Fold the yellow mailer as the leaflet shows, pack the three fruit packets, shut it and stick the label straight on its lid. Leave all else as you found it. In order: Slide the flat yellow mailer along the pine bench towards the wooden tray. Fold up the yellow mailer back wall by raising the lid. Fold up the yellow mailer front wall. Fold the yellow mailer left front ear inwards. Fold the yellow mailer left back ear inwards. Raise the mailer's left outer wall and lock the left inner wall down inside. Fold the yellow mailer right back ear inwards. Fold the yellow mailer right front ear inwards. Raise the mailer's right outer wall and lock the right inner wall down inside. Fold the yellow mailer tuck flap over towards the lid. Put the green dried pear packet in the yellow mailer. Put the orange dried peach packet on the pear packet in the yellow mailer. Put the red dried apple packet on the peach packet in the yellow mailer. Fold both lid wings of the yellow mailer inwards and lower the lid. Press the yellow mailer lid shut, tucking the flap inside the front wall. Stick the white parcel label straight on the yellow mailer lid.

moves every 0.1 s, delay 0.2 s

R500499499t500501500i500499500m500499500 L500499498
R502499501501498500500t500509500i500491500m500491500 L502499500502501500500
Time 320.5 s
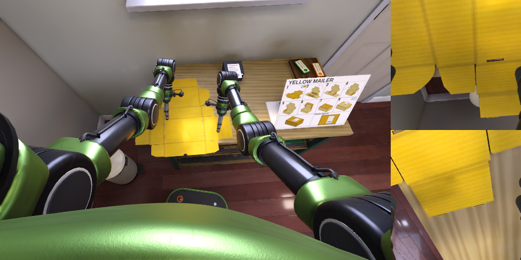C567 R529716360500600500514500599126t500425646i512574647m488574647e543632296 L461716379500600500486500401126t500575645i512426647m488426647e452627317 E508566

R505500505503495500500t500512500i500488500m500488500 L504498504504503499500
R510501511507489500500t500511499i500489499m500489499 L508498510508508498500
R515501518511482500500t500501500i500501500m500501500 L513496517512512497500
R519499522513475500500t500511501i500492501m500492501 L517493521515516496500
R522496525514471499500t500504500i500496500m500496500 L521488523517518496500
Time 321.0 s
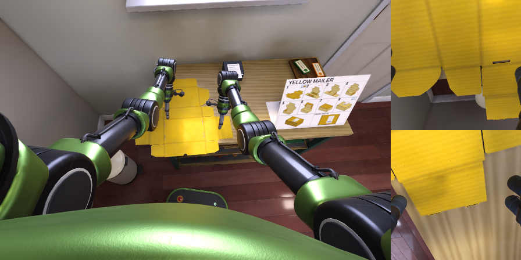C567 R532717364500600506504494600107t500437646i512562647m488562647e544632296 L463716382502600507480507402126t500575645i512426647m488426647e453629315 E508566

R524491524514469499500t500513501i500490501m500490501 L522482521517520496500
R525485523513468498500t500525499i500480500m500480500 L522475519518521496500
R526477520512467498500t500497499i500502499m500502499 L522469515518521496500
R527469516511467497500 L522462511518521496500
R528461512510467497500 L522456507518521496500
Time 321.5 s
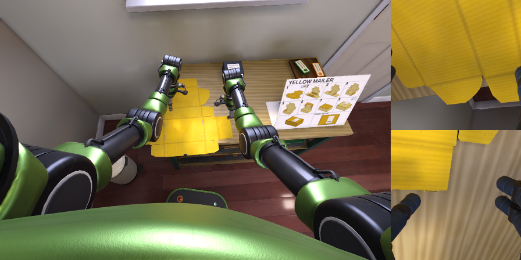C567 R541713374494597523463477590073t500456647i512547648m488547648e546635293 L472709391513595528456530416126t500575645i512426647m488426647e455636307 E508566

R529456508510467496500 L521452504518522496500
R529452505509466495500 L521451502519523496500
R528450503509466495500 L520451502520523496500
R528449502509466494500 L520452502521523496500
R527450502508467494500 L520453503521523496500
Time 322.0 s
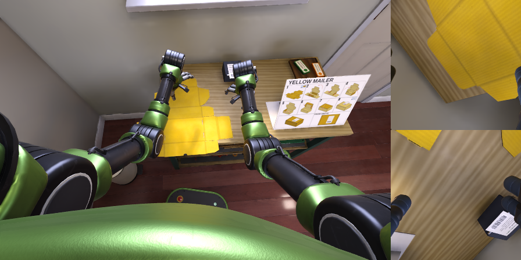C567 R552696379486594531426469560099t500441645i512558646m488558646e550641285 L481691394529585544436552443126t500575645i512426647m488426647e455643296 E508566

R527450503508467493500 L521454503521523496500
R527451503508467494500 L521454504521522496500
R527451502508467494500 L521454503521522496500
R526452501508468494500 L519455501520521496500
R522458500507473495500 L516460500517518497500
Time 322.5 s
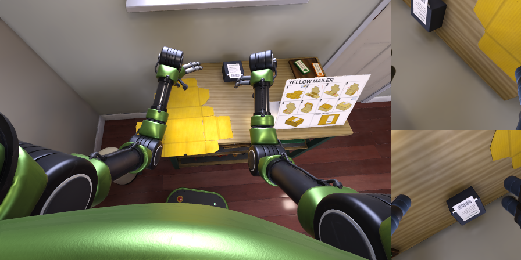C567 R564674380477591534405472512100t500441645i512558646m488558646e554643281 L490670397551566555427567487126t500575645i512426647m488426647e453647289 E508566

R517467499506479496500 L512468499513514498500
R511478499504486497500 L507479499508509499500
hold
L501495499
hold
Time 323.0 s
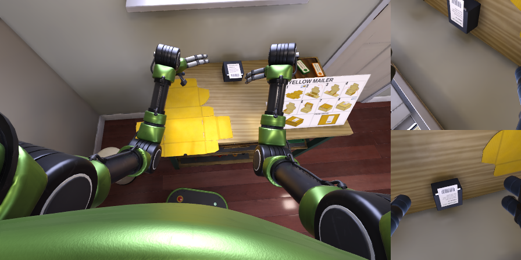C567 R569663381474590533404477487100t500441645i512558646m488558646e558643281 L495660397561557554428569508126t500575645i512426647m488426647e453647287 E508566

hold
hold
hold
hold
R499499498 L499499498
hold
hold
L500499498
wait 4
B498502503
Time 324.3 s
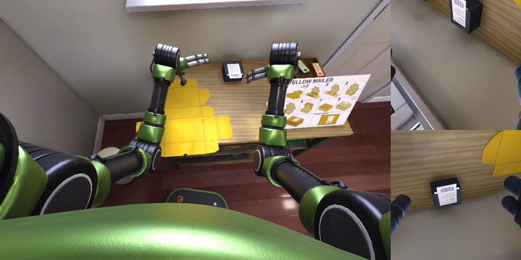C567 R569663380473590533404477486100t500441645i512558646m488558646e558644281 L495659396561557554428569508126t500575645i512426647m488426647e453648287 E508566

B497504506
R499498498 B495506508
B494506509
B493507510
B494507510
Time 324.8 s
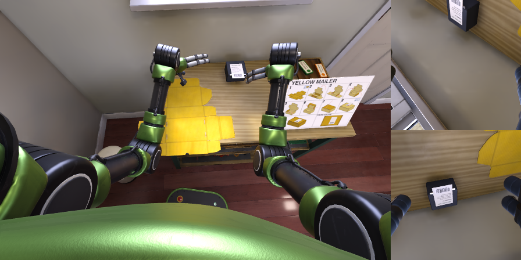C567 R569663380473590533404477486100t500441645i512558646m488558646e557644280 L495659396561557554428569508126t500575645i512426647m488426647e452648286 E508566

B494507509
B495506508
B496504507
B498502504
hold
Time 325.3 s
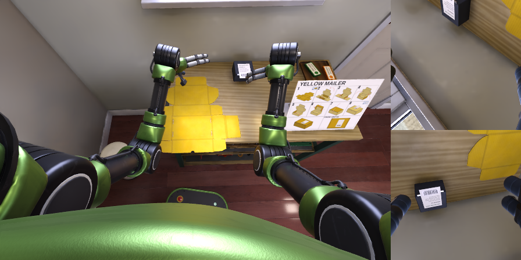C567 R569663380474590533404477486100t500441645i512558646m488558646e558644281 L495659396562557554429569508126t500575645i512426647m488426647e453648287 E508566

hold
hold
hold
hold
hold
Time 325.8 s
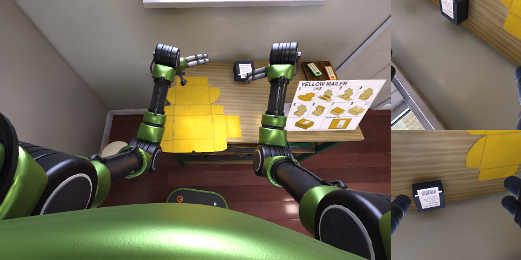C567 R569663380473590533404477486100t500441645i512558646m488558646e557644281 L495659396561557554428569508126t500575645i512426647m488426647e452648287 E508566

hold
hold
hold
hold
hold
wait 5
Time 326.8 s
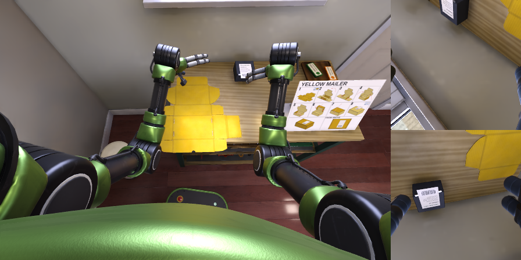C567 R569663380473590533404477486100t500441645i512558646m488558646e558644281 L495659396561557554428569508126t500575645i512426647m488426647e453648287 E508566

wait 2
E511499
E534497
E566493
E598490
E626487
E647485
E657484
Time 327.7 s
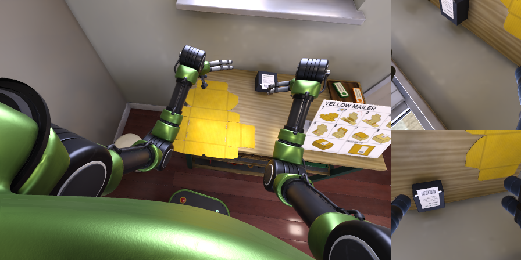C565 R607664354484590539404477513100t500441645i512558646m488558646e569644261 L540660390574557535433569527126t500575645i512426647m488426647e469648296 E524564

E657484
E646485
E625487
E595490
E560494
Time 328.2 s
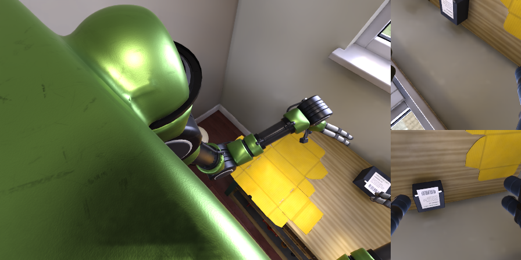C560 R662665236517590539442477578100t500441645i512558646m488558646e569646199 L641661309577557472473569567126t500575645i512426647m488426647e524650294 E569560

hold
hold
hold
hold
hold
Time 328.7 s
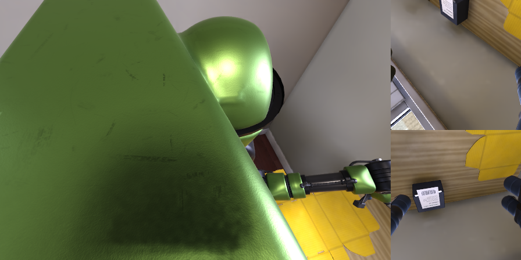C559 R657666191527590533465477591100t500441645i512558646m488558646e558646180 L657662267567557452492569572126t500575645i512426647m488426647e540650284 E585558

hold
L494504506501502502500
L487511514502505505500
L475521528503510511500
L464529539504514515500
L455535548505518519500
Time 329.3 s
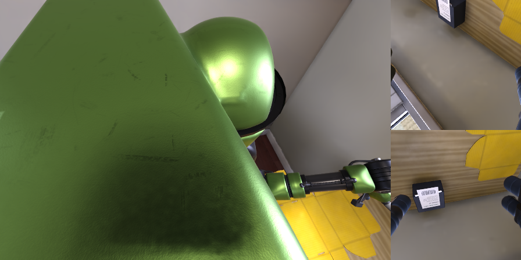C559 R657666191527590533465477591100t500441645i512558646m488558646e557646180 L653665271562561450492568573126t500575645i512426647m488426647e540651286 E585558

L449539552505520521500
L445539554505521522500
L444539554505521523500
L443538554505520523500
L443537554505520524500
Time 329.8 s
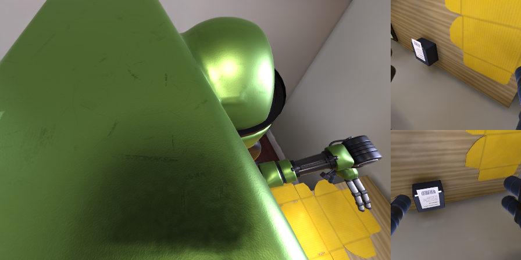C559 R657666191527590533465477591100t500441645i512558646m488558646e558646180 L633681291528577443495561579126t500575645i512426647m488426647e537651292 E585558

L443537554505520524500
L443536554505521525500
L442534554505521525500
L441532554504521526500
L439529554504521527500
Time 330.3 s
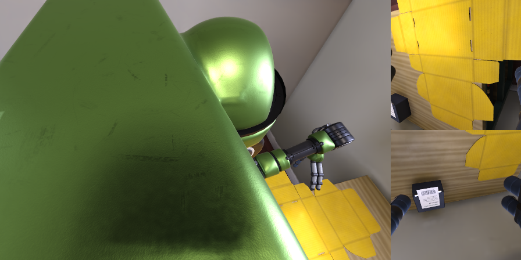C559 R657666191527590533465477591100t500441645i512558646m488558646e558646180 L610696313485583446499554584126t500575645i512426647m488426647e538650298 E585558

L436527552504521528500
L433521550504520529500
L431515547503519530500
L428506544502518532500
L426498540502517534500
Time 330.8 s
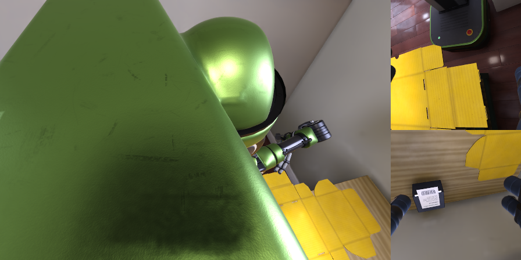C559 R657666191527590533465477591100t500441645i512558646m488558646e557646180 L584706334441570460502551586126t500575645i512426647m488426647e539649303 E585558

L426490534501515535500
L430484528501512535500
L443483521500509529500
L459484514500506522500
L476489507500504514500
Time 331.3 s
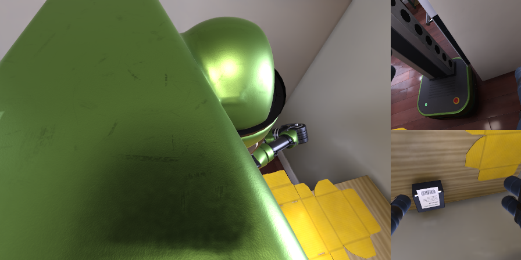C559 R657666191527590533465477591100t500441645i512558646m488558646e558646180 L555702348410535474495550586126t500575645i512426647m488426647e534651304 E585558

hold
hold
hold
hold
hold
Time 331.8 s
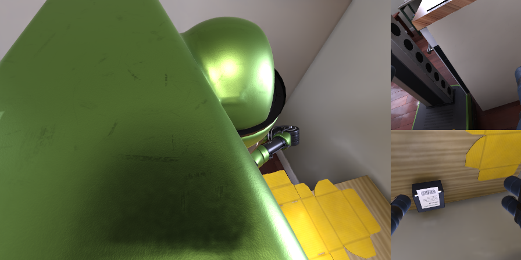C559 R657666191527590533465477591100t500441645i512558646m488558646e558646180 L549700350406524477492549587126t500575645i512426647m488426647e533651304 E585558

E498500
E486500
E463500
E433501
E401501
E374502
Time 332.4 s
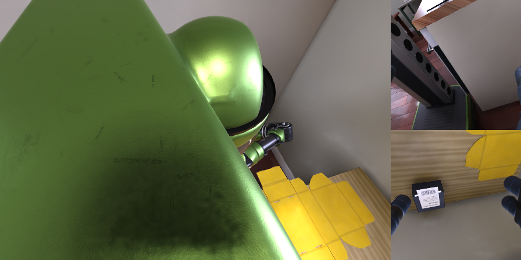C559 R661666210523590536455477586100t500441645i512558646m488558646e563646188 L534700356409524466481549585126t500575645i512426647m488426647e524651308 E578558

E353502
E339502
E334502
E339501
E352501
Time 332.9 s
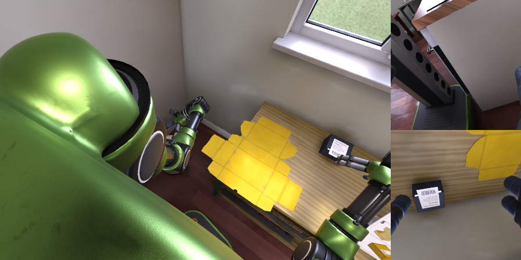C559 R630665328492590542408477532100t500441645i512558646m488558646e574646245 L438699348456524413428549549126t500575645i512426647m488426647e463651306 E535559

E373501
E400501
E433501
hold
hold
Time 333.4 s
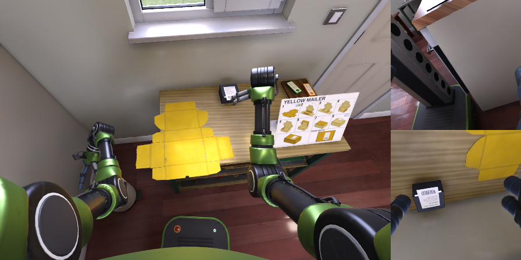C560 R543665389468590528407477470100t500441645i512558646m488558646e549646288 L378699289518524405413549496126t500575645i512426647m488426647e424651270 E498559

hold
hold
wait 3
R498499499 L500501505504499501500
R495500498 L501504513509498501500
R490500498 L502507527516495501500
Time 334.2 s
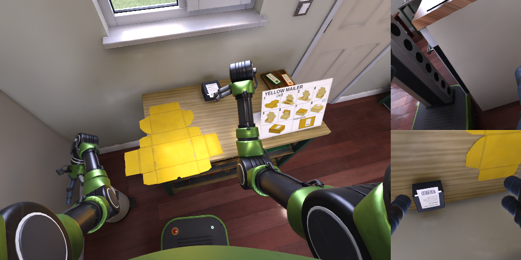C560 R534665391467590527409477465100t500441645i512558646m488558646e545646291 L375699283523524406413549492126t500575645i512426647m488426647e421651266 E495559

R485500497 L503509540523493500500
R482500497 L505507552528491500500
R480500497 L508504558531489500500
R479500497 L511499561531487500500
R478500496 L515493561531484500500
